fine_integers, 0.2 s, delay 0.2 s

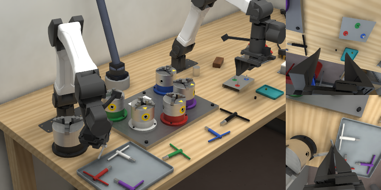R 333 -338 68, -6 22 -97, 91 41 3, 5. L 398 291 112, 3 -6 -100, -3 100 -6, 75. Camera 1301 -1113 920, -63 61 -49, 70 72 0
33317,-33785,6751,-15985,-24899,-2240,479,39846,29131,11189,-535,31075,-906,7500

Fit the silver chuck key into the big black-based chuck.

32919,-33744,6815,-16394,-24168,-2347,0,39847,29127,11190,-533,31074,-906,7500
